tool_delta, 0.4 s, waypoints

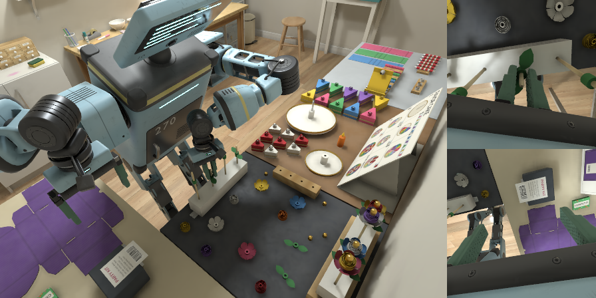R -297 455 346, 0 100 0, -65 0 -76, 110. L -93 699 617, 7 99 -12, -88 1 -47, 16. Base. Camera 819, -5 68 73, 100 7 0

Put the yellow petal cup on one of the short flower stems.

L500500500500500500515 B500500500
